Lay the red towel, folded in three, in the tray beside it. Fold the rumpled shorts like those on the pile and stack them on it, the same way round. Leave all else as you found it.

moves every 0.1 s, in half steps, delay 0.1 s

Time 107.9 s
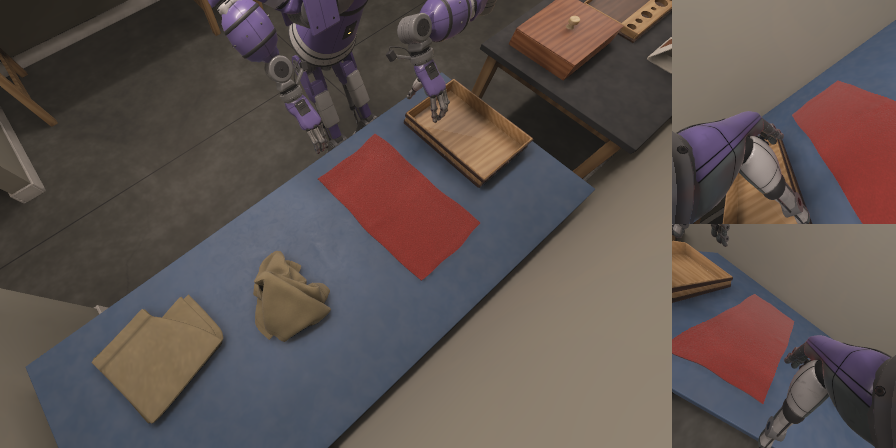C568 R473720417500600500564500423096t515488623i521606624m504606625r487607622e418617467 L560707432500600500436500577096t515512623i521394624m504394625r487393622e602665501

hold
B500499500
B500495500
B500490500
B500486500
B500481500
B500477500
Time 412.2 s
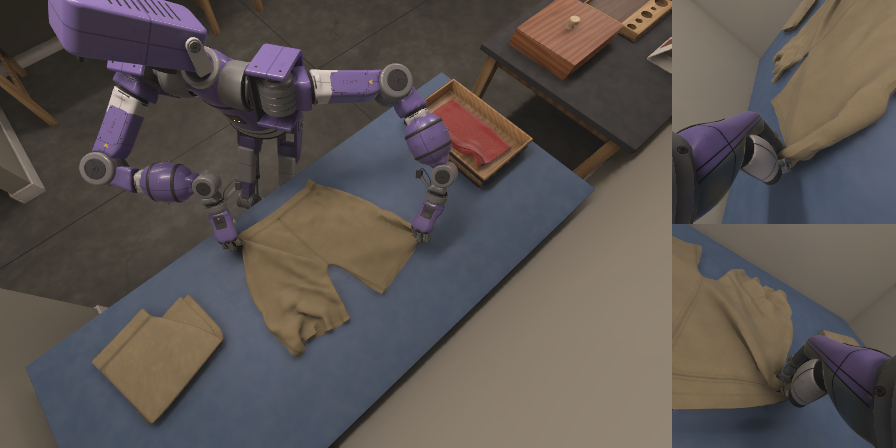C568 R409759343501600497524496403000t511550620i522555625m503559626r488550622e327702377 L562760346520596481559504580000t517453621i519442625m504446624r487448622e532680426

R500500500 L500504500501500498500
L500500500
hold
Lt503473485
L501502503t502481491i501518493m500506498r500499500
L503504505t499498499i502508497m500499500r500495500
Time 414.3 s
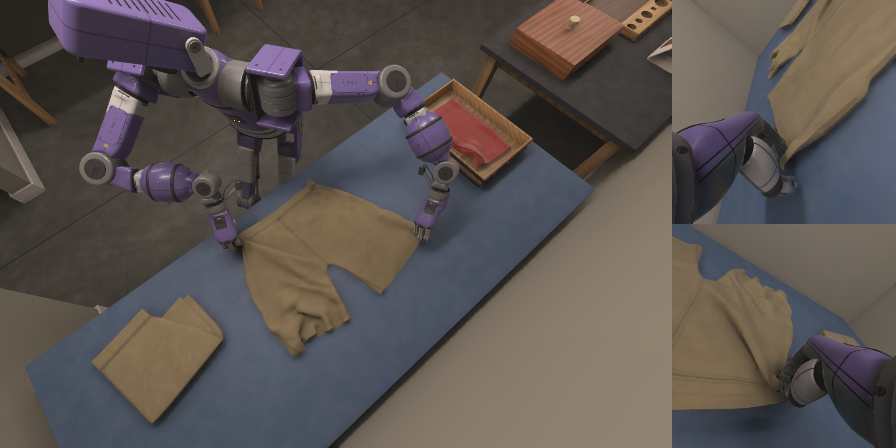C568 R409759343501600497524496403000t511550620i522555625m503559626r488550622e327702377 L565762351520596481559503580035t515478624i521428625m504428625r487427622e531682428

L514500521
L516498524
L516494524e493514515
L512482516e493514517
L506468506e498492512
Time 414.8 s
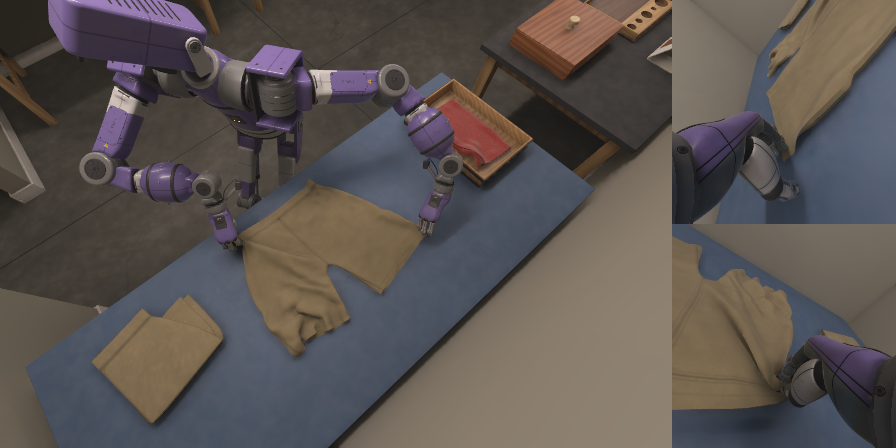C568 R409760343501600497524497403000t511550620i522555625m503559626r488550622e327703377 L570761357520596481559503580046t515484624i521423625m504423625r487422622e530684430

L502454501
L499450497500500500500
L489452488
L477456474
L460458454
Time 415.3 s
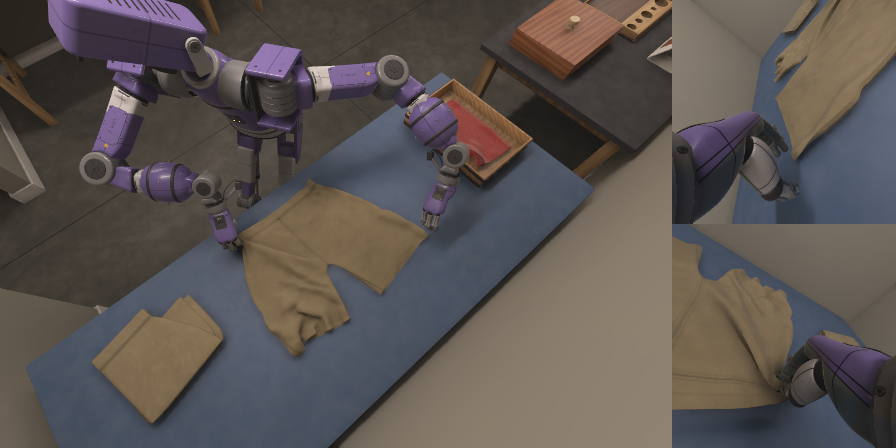C568 R409760343501600497524497403000t511550620i522555625m503559626r488550622e327702377 L569750357520596481559503580046t515484624i521423625m504423625r487422622e530679434

L446462439
L439470433
L433476431
L432484435
L432490437
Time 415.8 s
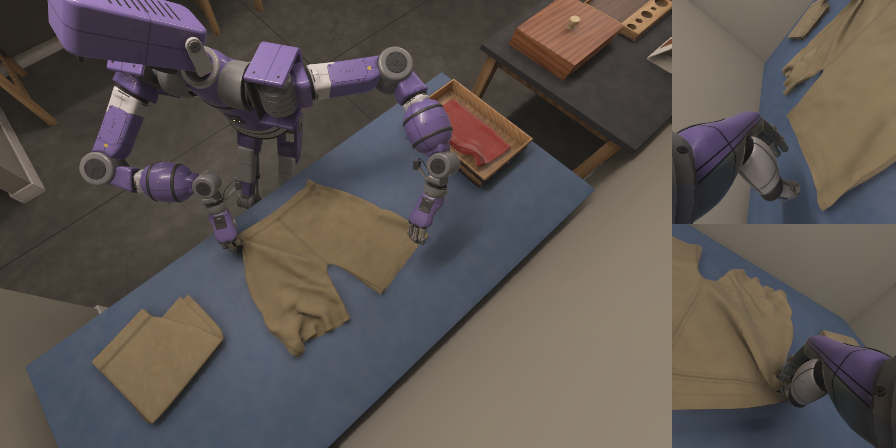C568 R409759343501600497524496403000t511550620i522555625m503559626r488550622e327702377 L553740339520596481559503580046t515484624i521423625m504423625r487422622e532669429

L426492433e508466452
L423494430
L419496429
L417494428
L417494428
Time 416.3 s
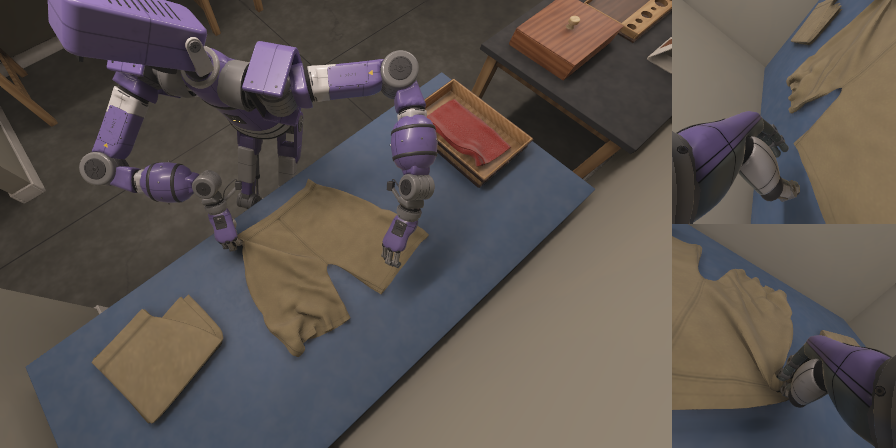C568 R409760343501600497524496403000t511550620i522555625m503559626r488550622e327702377 L532739321520596481559503580046t515484624i521423625m504423625r487422622e534662413

L418496427
L418498427
L419498429
L423498432
L421500430498500499500
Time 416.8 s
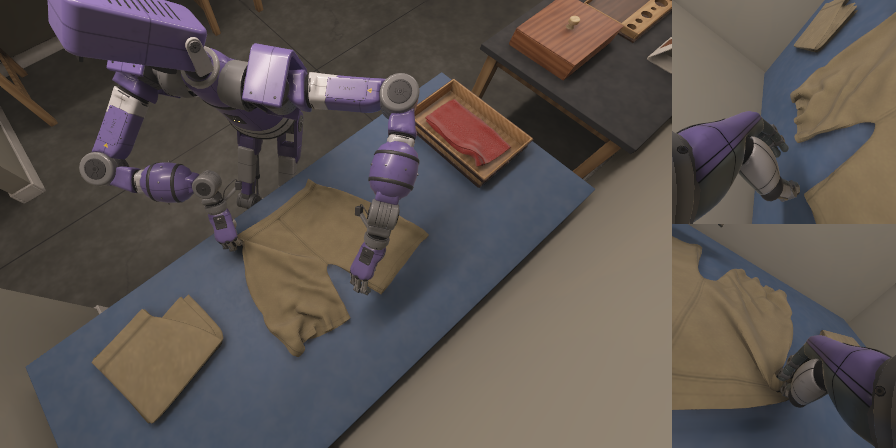C568 R409759343501600497524496403000t511550620i522555625m503559626r488550622e327702377 L509738302520596481559503580046t515484624i521423625m504423625r487422622e532666394

L422502428
L422502428
L423502430
L421504430498500499500
L428506436e457526428
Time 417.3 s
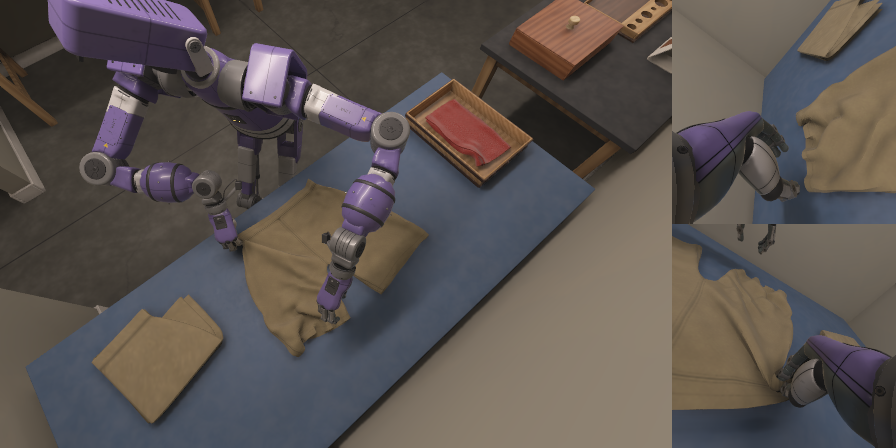C568 R409759343501600497524496403000t511550620i522555625m503559626r488550622e327702377 L487739283520596481559503580046t515484624i521423625m504423625r487422622e523678373

L433506439e455524436
L440504444497500497500e455522442
L444510451
L451510456
L458510460
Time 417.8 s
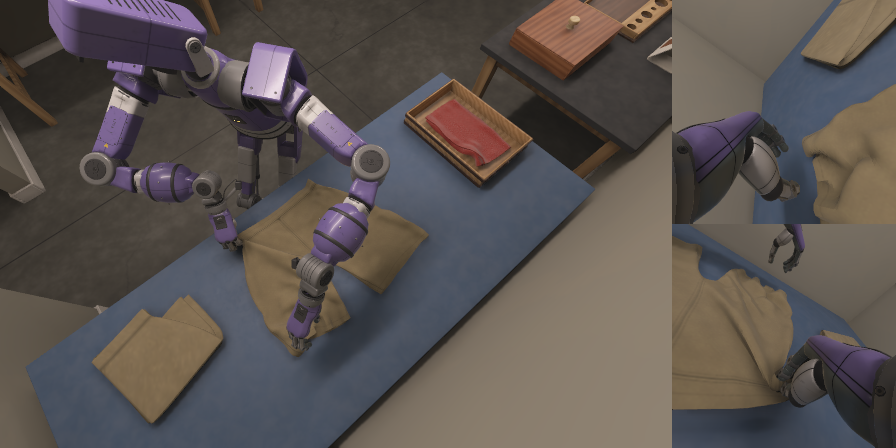C568 R409760343501600497524497403000t511550620i522555625m503559626r488550622e327703377 L471740269522596480559503580046t515484624i521423625m504423625r487422622e513682360

L464510466
L476508476
L487506488
hold
hold
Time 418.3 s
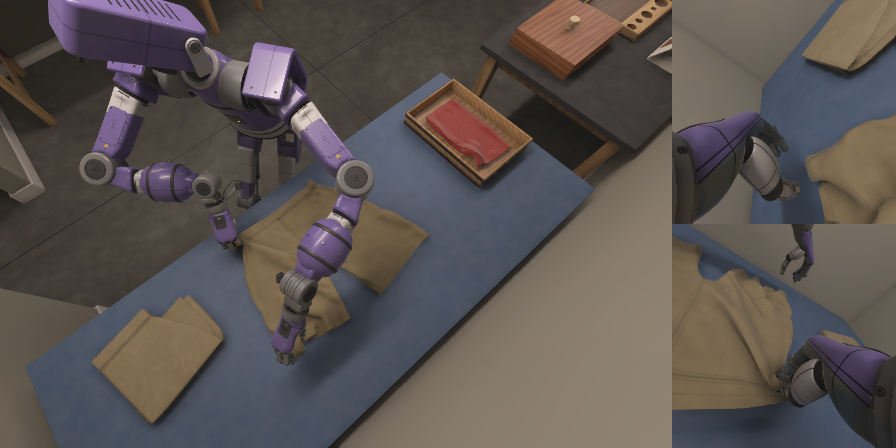C568 R409759343501600497524496403000t511550620i522555625m503559626r488550622e327703377 L463743261522596480559503580046t515484624i521423625m504423625r487422622e504685353

hold
L497504501
L496510501500502500500t500499500i500501500r500501500
L490518499502506501500
L486528498503508499500t501498500
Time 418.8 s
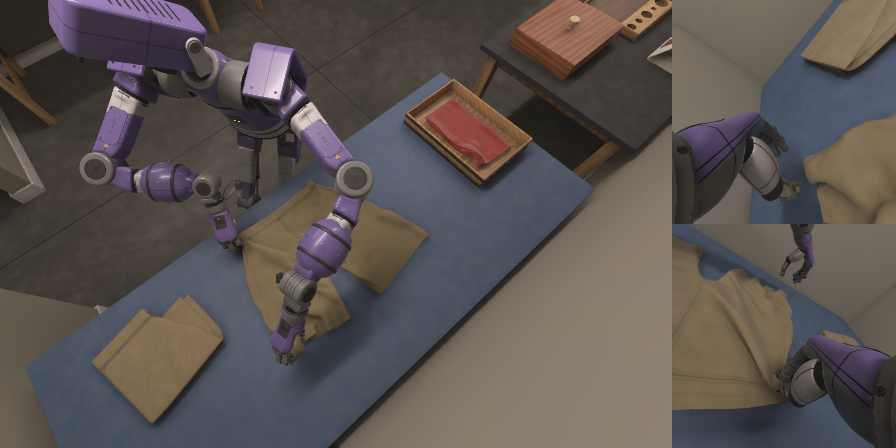C568 R409759343501600497524496403000t511550620i522555625m503559626r488550622e327703377 L462745261521596480561503579045t515483624i521423625m504423625r487423622e503686352

L482538499503508497500i500501500m500501500
L484544499503510499500m499500500r500501500
L488548498503510499500t500495500i500503500m500501500
L492550498501506498500t499500500i500501500m500501500
L494544498t500501500
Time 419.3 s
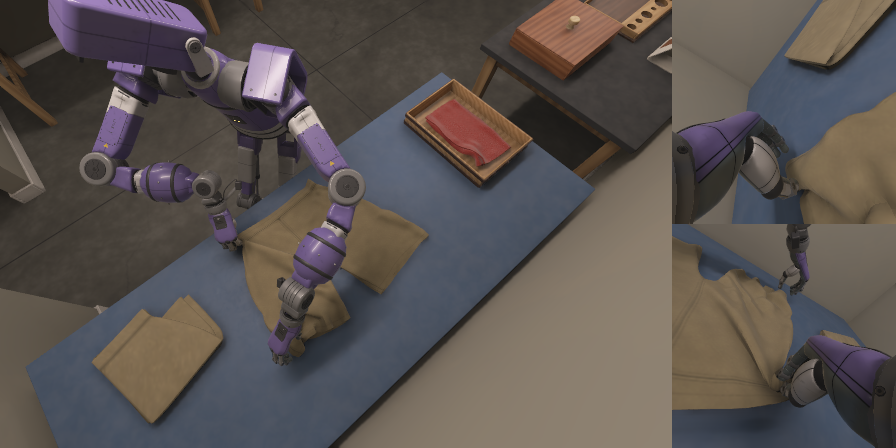C568 R409759343501600497524496403000t511550620i522555625m503559626r488550622e327703377 L458756261522596480567500574040t515480624i521426625m504424625r487424622e499690351

L498534499t500502500i500499500
L499522497
L501514498
L500508500
hold
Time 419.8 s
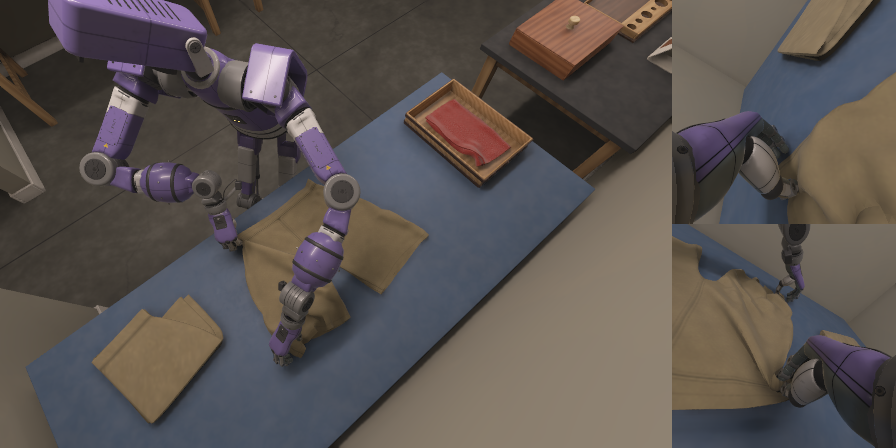C568 R409759343501600497524496403000t511550620i522555625m503559626r488550622e327703377 L458763260522596480567500574042t515482624i521425625m504424625r487424622e496694350

hold
Lt500498500i500502500m500502500r500502500
Lt501495500i500503500r500506500
Lt500498500i500502500m500502500r500503500
Lt501495499i500503499r500505500
Lt501486497i500508498m500505499r500504500
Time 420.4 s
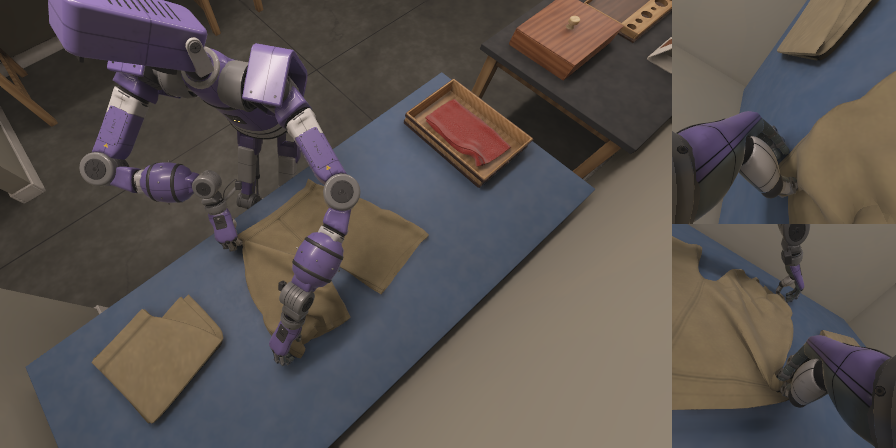C568 R409759343501600497524496403000t511550620i522555625m503559626r488550622e327703377 L457763260522596480567500574036t515478624i521428625m504427625r487429622e496694350

Lt500498500i500503500m500504500r500501500
Lt501492499i500504500m500503500r500503500
Lt501486496i500509498m500505499r500504500
Lt502481494i500512497m500506498
Lt501487496m500506498r500504500
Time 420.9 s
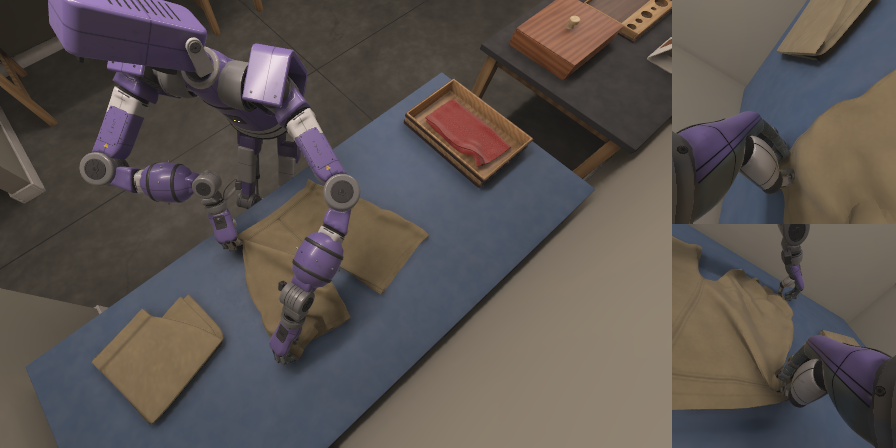C568 R409759343501600497524496403000t511550620i522555625m503559626r488550622e327703377 L457763260522596480567500574012t516463621i521438623m504433624r487434622e496694350

Lt500496500i500504500m500504500r500504500
Lt500499500i500502500
Lt500498500i500503500m500502500r500503500
Lt500499500m500502500r500503500
Lt500498500m500502500r500503500
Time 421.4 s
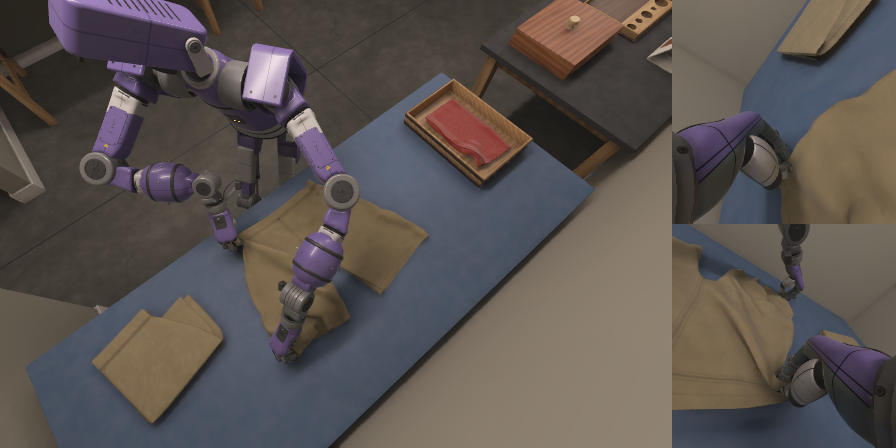C568 R409759343501600497524496403000t511550620i522555625m503559626r488550622e327703377 L457763260522596480567500574003t517458621i521442624m504439624r487440622e496694350

Lt500495499i499505499m500503500r500503500
Lt500492497i499506498m500503499
Lt501486494i499510496m500505498r500502500
Lt502483492i500513495m500505498
Lt503479489i500515494m500506498
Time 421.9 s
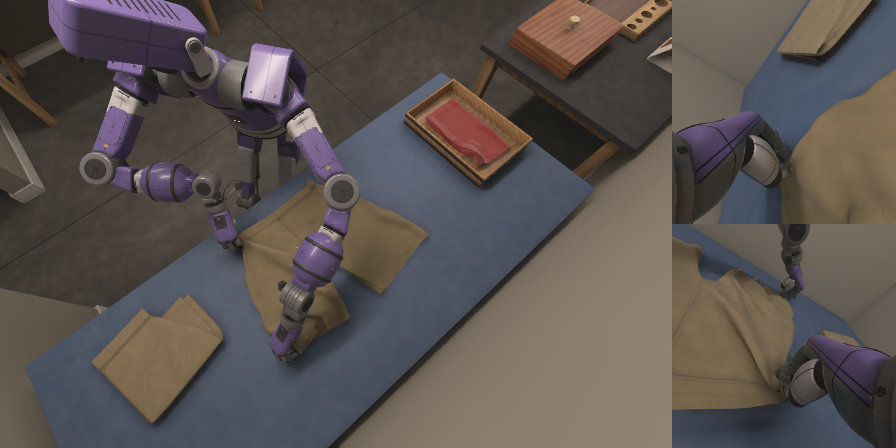C568 R409759343501600497524496403000t511550620i522555625m503559626r488550622e327703377 L457763260522596480567500574000t516456621i521442624m504444622r487443622e496694350

Lt503477488i499517494r500501500
Lt503476487i498519493m501505499r500502500
Lt504475486i499520492m501506498
Lt504474486i501521491r500503500
Lt504474485m500507497
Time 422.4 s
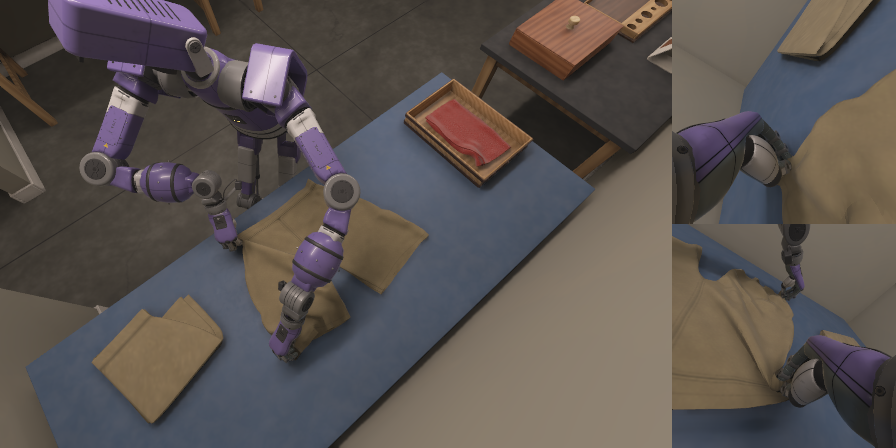C568 R409759343501600497524496403000t511550620i522555625m503559626r488550622e327703377 L457763260522596480567500574000t517453620i523443625m505446623r487446622e496694350

Lt503474486i497521491r500502500
hold
Li503522490m501506498
Lt505474484i501523489m501508497r500502500
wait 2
Li500524489
hold
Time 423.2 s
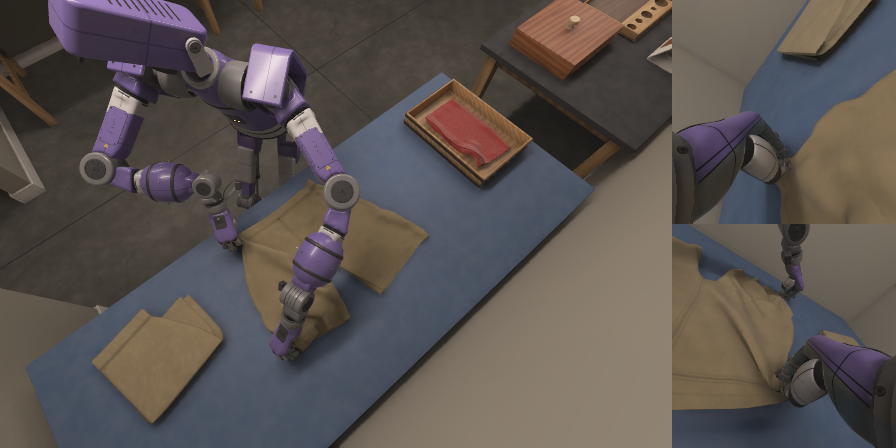C568 R409759343501600497524496403000t511550620i522555625m503559626r488550622e327703377 L457763260522596480567500574000t516453621i520442625m504447624r487449622e496694350

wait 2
Lt504473484
hold
Lm501508496
hold
L500500500
R501498498 L499492497
R501494498 L497480495
R501492496500502500500 L498466493e504480495
R504488495 L500456494e506474495
R506484494 L504448495
